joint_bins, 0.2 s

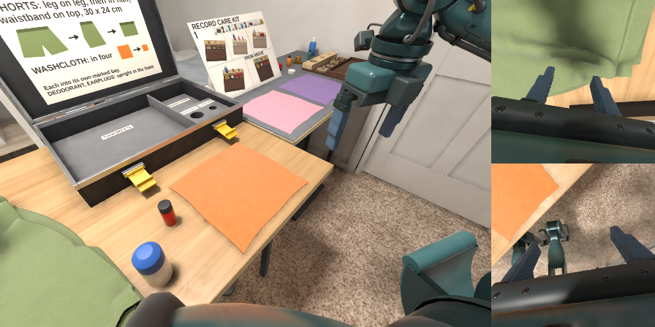R joints 114 76 -86 120 -70 110 -131, 335 -329 966, -1 1 -100, -1 -100 -1, 108. L joints 111 66 -101 97 100 -98 130, 450 369 908, 0 -1 -100, 99 17 0, 56. Torso joints 248. Base. Head -20 42. Camera 108 -28 1183, 70 -25 -67, -34 -94 0

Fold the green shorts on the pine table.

128 128 128 128 128 128 128 251 123 127 128 104 122 129 124 130 128 128 128 128 128 128
